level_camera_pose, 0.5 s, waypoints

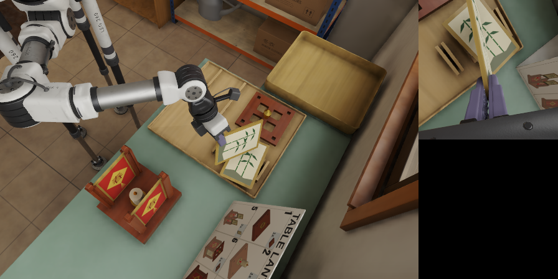R 59 705 353, 36 92 -17, 53 -35 -78, 4. Base. Camera 875, 4 89 45, 100 -4 0
R515676338536592483553465422004 B500500500

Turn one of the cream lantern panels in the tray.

R512678338530593519574490433000
